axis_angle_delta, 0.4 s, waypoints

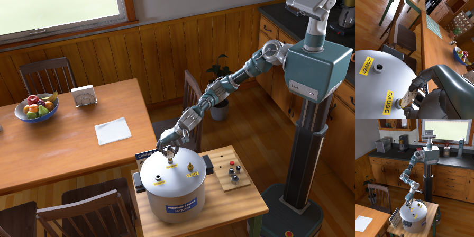R 612 -318 1014, -1 -5 -100, 70 -71 3, 36, tips 14 22 124, 24 66 124, 7 82 126, -10 43 56, -22 42 51. Base. Camera 1223 570 2089, -47 -62 -63, -75 66 -9

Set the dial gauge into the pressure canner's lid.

position: 0.1 -0.1 -0.2; rotation: 0.01 -0.01 -1.00 17.1; gripper: 2.1; thumb: 0.1 2.9 -0.9; index: -0.1 -0.3 -0.1; middle: 0.0 -2.7 -0.9; ring: 0.0 -0.1 0.1; little: 0.1 -0.1 0.1
base: -0.1 0.0 0.0
